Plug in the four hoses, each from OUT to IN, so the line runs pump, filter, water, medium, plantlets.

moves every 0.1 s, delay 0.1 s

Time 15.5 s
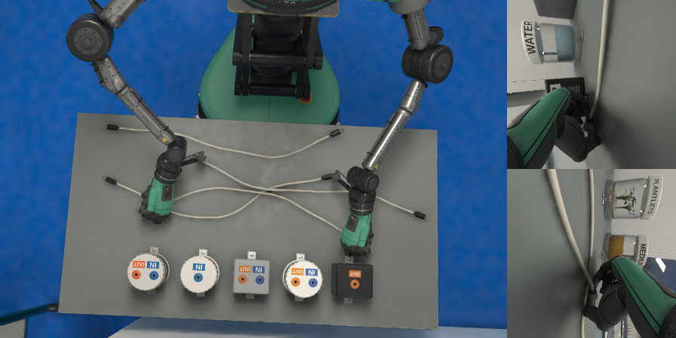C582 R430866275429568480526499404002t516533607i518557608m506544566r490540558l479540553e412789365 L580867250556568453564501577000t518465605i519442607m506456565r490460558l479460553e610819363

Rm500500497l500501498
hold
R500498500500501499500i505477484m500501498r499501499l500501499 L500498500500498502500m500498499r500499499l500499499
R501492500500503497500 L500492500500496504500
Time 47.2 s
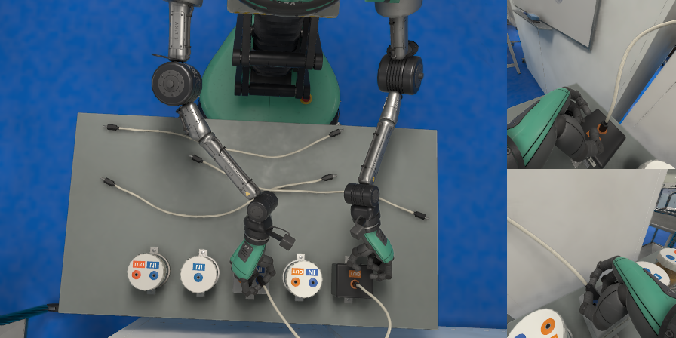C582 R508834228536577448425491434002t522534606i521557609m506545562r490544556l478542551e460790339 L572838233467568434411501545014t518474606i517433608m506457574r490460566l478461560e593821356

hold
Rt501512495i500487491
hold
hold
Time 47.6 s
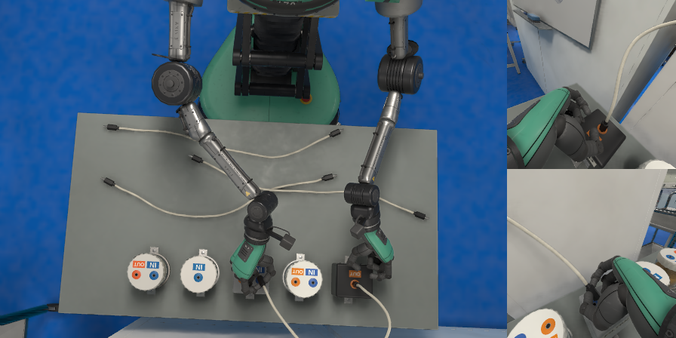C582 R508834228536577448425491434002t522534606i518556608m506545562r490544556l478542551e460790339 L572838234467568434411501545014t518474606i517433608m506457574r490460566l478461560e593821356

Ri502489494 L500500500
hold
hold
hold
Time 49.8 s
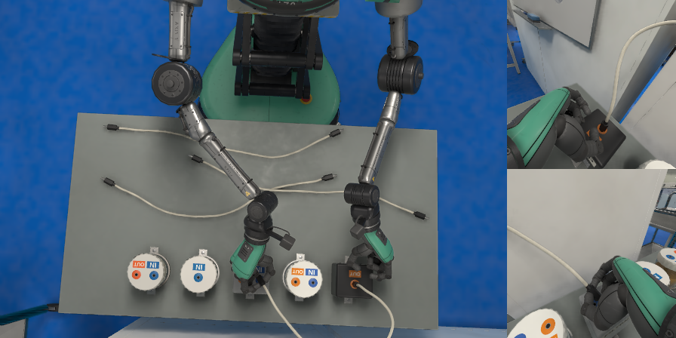C582 R508834228536577448425491434002t520534607i520557608m506545562r490544556l478542551e460790339 L572838234467568434411501545014t518474606i517433608m506457574r490460566l478461560e593821356

hold
Ri496487491
hold
hold
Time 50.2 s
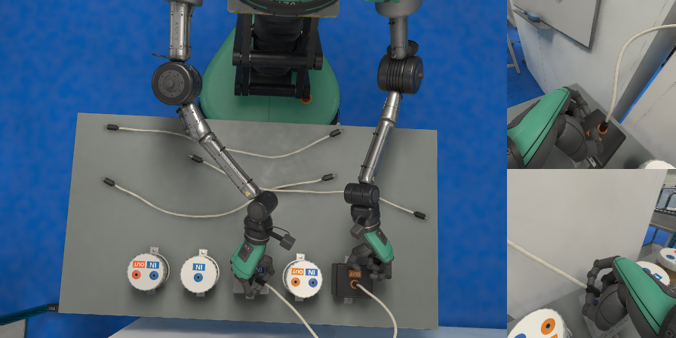C582 R508834228536577448425491434002t519534607i519556608m506545562r490544556l478542551e460790339 L572838234467568434411501545014t518474606i517433608m506457574r490460566l478461560e593821356

Rt503513493i501489494
hold
hold
hold
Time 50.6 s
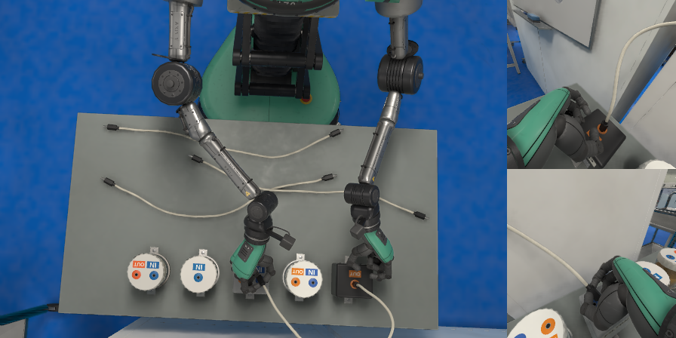C582 R508834228536577448425491434002t521534607i518557608m506545562r490544556l478542551e460790339 L572838234467568434411501545014t518474606i517433608m506457574r490460566l478461560e593821356

R500499503501499502500 L503500502501502498500e507498501
R500498506502497503500 L508500505502504494500e513498502
R501496511504495506500 L513500509503506490500e518498505
R502495515506494509500 L516500512505509487500
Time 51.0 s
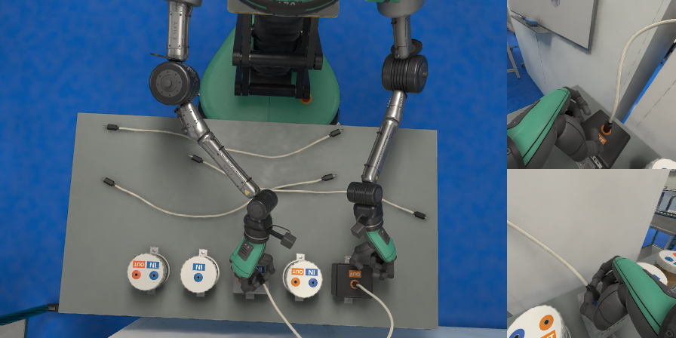C582 R508834230534580452428490431002t521534606i518557609m506545562r490544556l478542551e458789339 L575839236470572438413507550014t518474606i517433608m506457574r490460566l478461560e598820357

R501494517507493510500 L519500512506510486500
R501495518508492510500 L520501513506510485500
R501495518508492511500e492489498 L520501513506510485500
R502496518508492511500 L519500513506510485500
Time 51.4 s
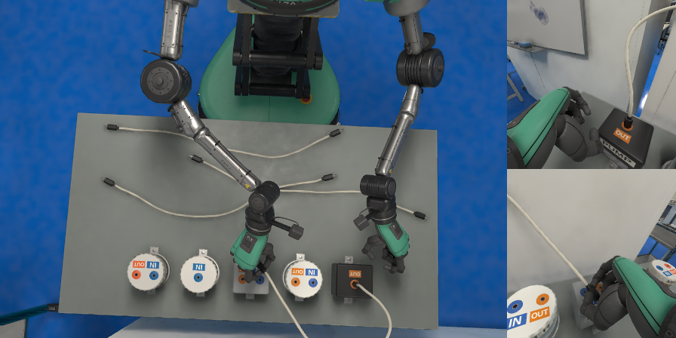C582 R508832238526590464438487423002t521534606i518557609m506545562r490544556l478542551e454786339 L584839241478583448425519563014t517474606i517433608m506457574r490460566l478461560e608818360

R502497518508493511500t500513493i503487493 L519501513506510485500
R501501518508493510500i503488493 L519502513506510485500
R502503518508492510500t500512494 L518502512506510486500
R502507518508492511500 L517501512506510486500
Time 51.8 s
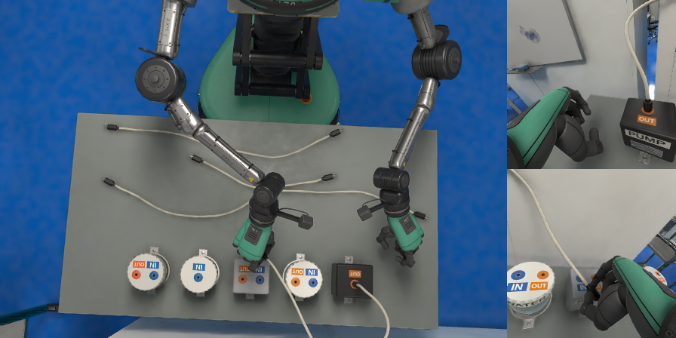C582 R508832246515596477449488415002t521534606i518557609m506545562r490544556l478542551e452784339 L592840247491591458440528575014t517474606i517433608m506457574r490460566l478461560e616815363

R502511518508492511500 L516502512506510485500
R502514519508493511500 L516503512506510485500
R502518519508493510500 L515504512506510485500
R502521519508492510500e504501499 L514504512506510485500
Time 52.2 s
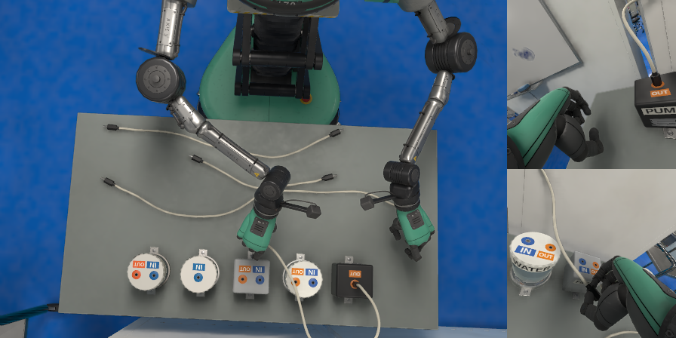C582 R508838255501599489460490409002t521534606i518557609m506545562r490544556l478542551e453784339 L599842253506594467459532585014t517474606i517433608m506457574r490460566l478461560e623811367

R502525519508492510500 L514505512505510485500
R502527518507492511500 L513506511505510485500
R502531519507493511500 L512507511506510485500
R502531518507493510500 L511507511506510485500
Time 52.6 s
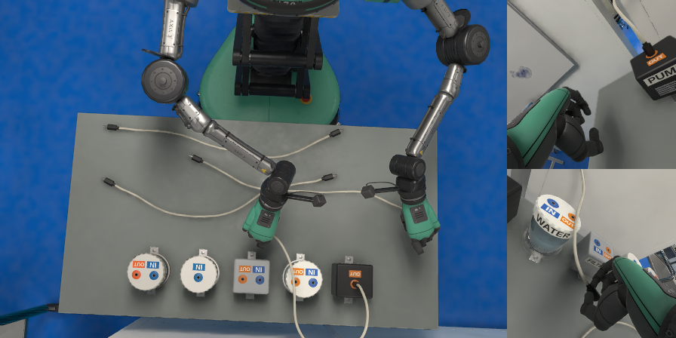C582 R509850263486599499472495404002t521534606i518557609m506545562r490544556l478542551e456787339 L606844258523593473479532592014t517474606i517433608m506457574r490460566l478461560e629807370

R501533513506494508500 L510507511506510485500
R500533507504496505500 L509508511506510485500
R501527503e510509502 L508509510506510486500e508491503
R500519500e507505501 L508510510506509486500e508491503
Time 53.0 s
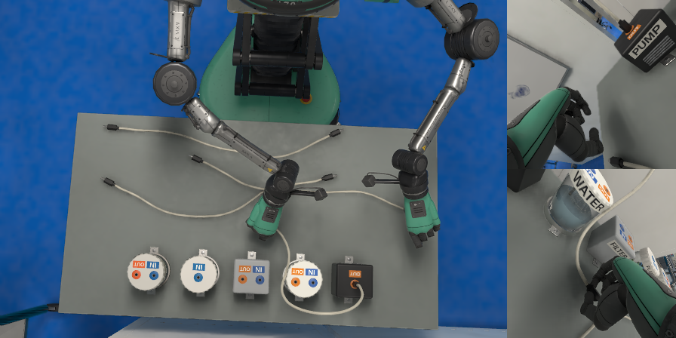C582 R509864267477597505478500403002t521534606i518557609m506545562r490544556l478542551e460792340 L610848262539589476500526597014t517474606i517433608m506457574r490460566l478461560e633804372

R500513499t499513494i503487492 L507509510506509485500
R500509500t499509496i502490495 L507510511506510485500
R500504501t500503499i501496499 L507510511506510485500
Rt501500500i500501500 L507511511506510485500
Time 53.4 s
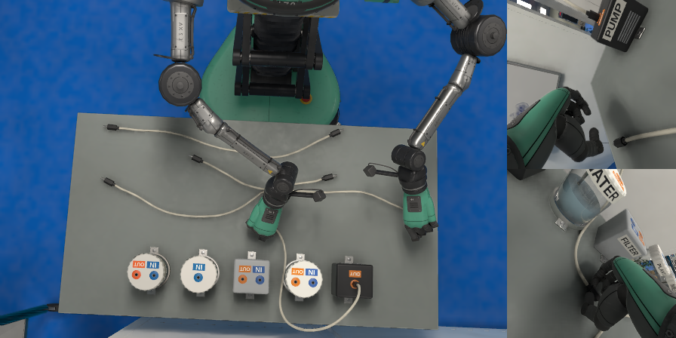C582 R509867267478597504478499403003t520533607i518557609m506545562r490544556l478542551e461793340 L614852267555580477518515597014t517474606i517433608m506457574r490460566l478461560e635801373

Rt501499500i500501500 L507511510506510485500
Rt501498500i500502500 L507511509505509486500
Rt500497500 L505509507504507489500
Rt500495500i499507500m500500502r500499501l500499501 L503506505503505493500
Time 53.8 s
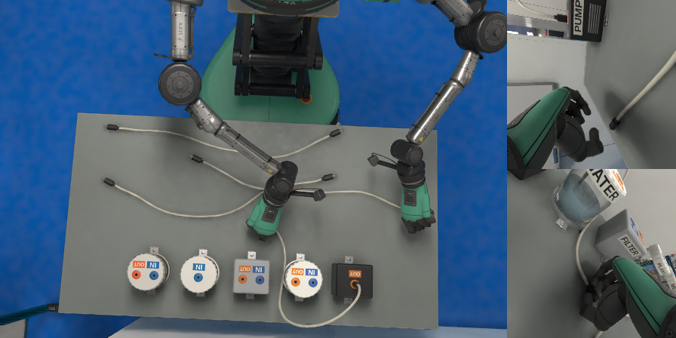C582 R509868267478597504478499403006t521531607i519559608m506545562r490544556l478542551e461793340 L617856271567570475533503594014t517474606i517433608m506457574r490460566l478461560e636800375

Rt497491499i498512499m500499506r500498505l501498504 L502502503502503497500
Rt496492499i498512499m500498507r500499504l501499503 L501501501501501499500
Rm500499507r500498506l501499505 L500500500
Rt498501500i499504500m500500505l500500503
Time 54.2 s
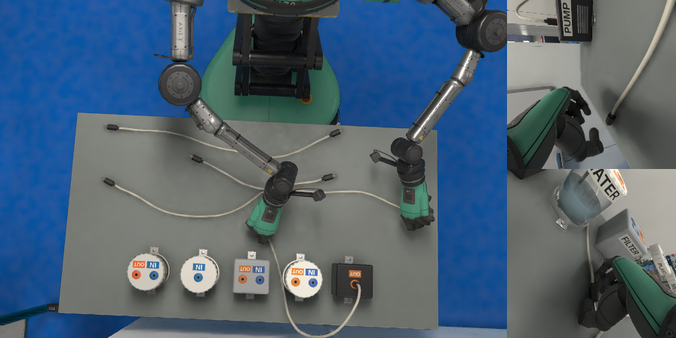C582 R509868267478597504478499402020t517522606i517571607m506543570r490542561l478540555e461793340 L618856272569568474535500594014t517474606i517433608m506457574r490460566l478461560e637800375

Rt500504501m500501504r500499504l500500503
Rt500504500i499500501
R500499500i500498501m500500501r500500502
Rt500502499i500497501l500499501
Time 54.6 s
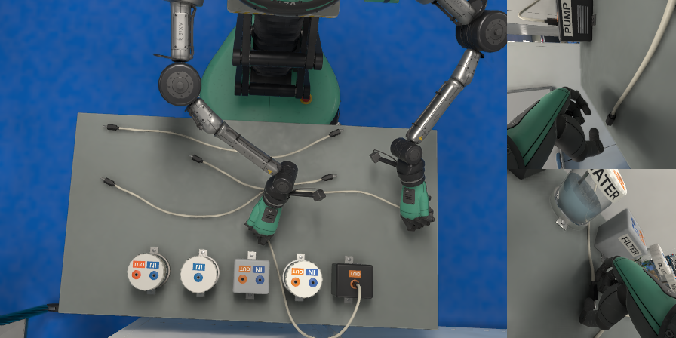C582 R509868267478597504478499403018t517525606i517572608m506544574r490540565l478540558e461793340 L618856271569568474535500594014t517474606i517433608m506457574r490460566l478461560e637800375

Rt500502500
Ri500497500l501499501
Rt500499500i500498499
Rt501508497i502489496m500500498r500500498l501500499
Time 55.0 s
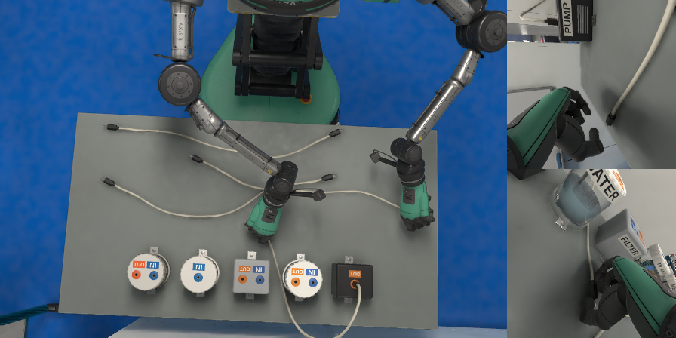C582 R509868267478597504478499403015t517526606i517569608m506544574r490540566l479539559e461793340 L618856271569568474535500594014t517474606i517433608m506457574r490460566l478461560e637800375

Rt501513495i502486494m500500497r500500497l501500497
Rt501509497i502491497m500500497r500500497
Rt500502500i500498500m500500497r500500497l501500497
R500499501t500499501i500501502m500500497r500500497
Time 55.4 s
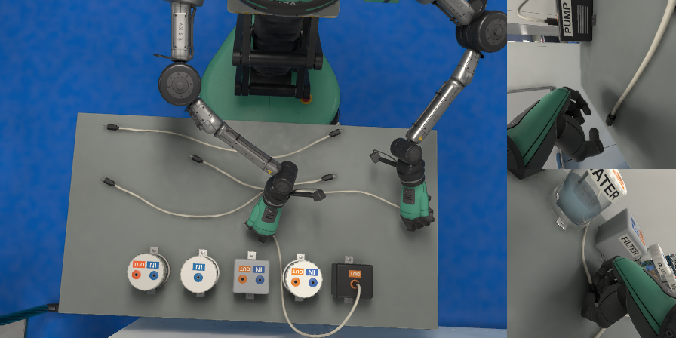C582 R509868267478597505478499403005t518533604i518561605m506544570r490540562l479539556e461793340 L618856271568568474535500594014t517474606i517433608m506457574r490460566l478461560e637800375

Rm500500497r500500497l500500498
Ri500500501m500500497l500501498
Rt500501500i500499500r500501499l500501499
Ri500498500m500501500r500502500l500501500
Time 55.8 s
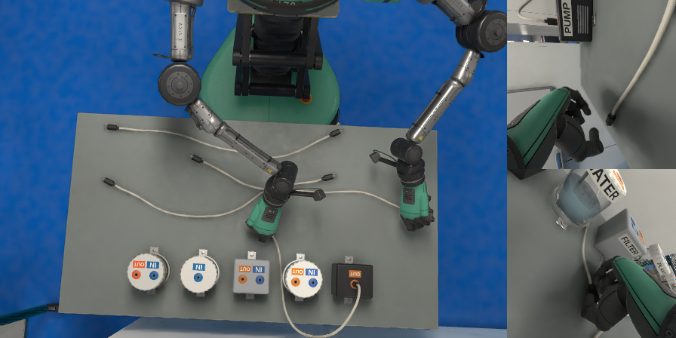C582 R509868267478597504478499403006t518532605i518562607m506544566r490540560l479540553e461793340 L618856271568568474535500594014t517474606i517433608m506457574r490460566l478461560e637800375

R500500500500501500500m500500501l500500501
R499500500500503500500m500500502r500500501
R499500500500506500500t499500501i500499500m500500502r500500502l500499502
R499501500500510500500m500500502r500499502
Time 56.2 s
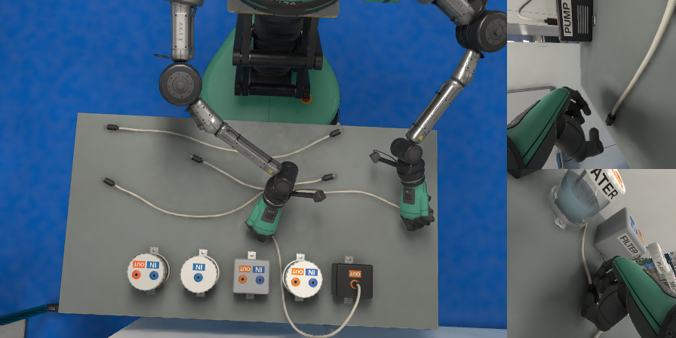C582 R508868267478597505473499404006t518532606i518562608m506544568r490541561l478540555e462793340 L618856271569568474535500594014t517474606i517433608m506457574r490460566l478461560e637800375

R499501501500514501500m500500502l500500502
R499501501500515501500m500500502r500500502
R499502501500514500500m500500502l501500502
R499502501500511500500i500501500m500500502
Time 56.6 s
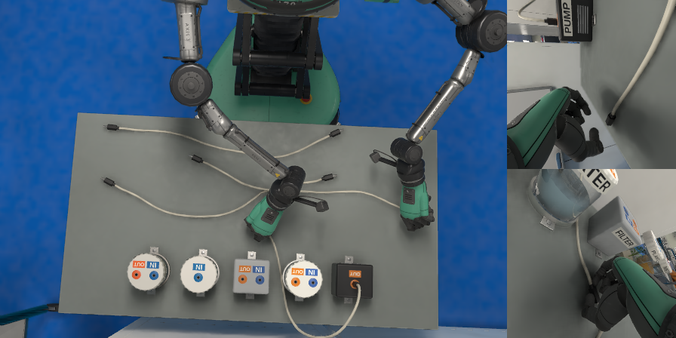C582 R508868267479597510454499411006t517532606i518561607m506544571r490541563l478540557e469795341 L618856271568568474535500594014t517474606i517433608m506457574r490460566l478461560e637800375

R499501501500507500500i500501501
Rr500499501
Rm500500501
hold
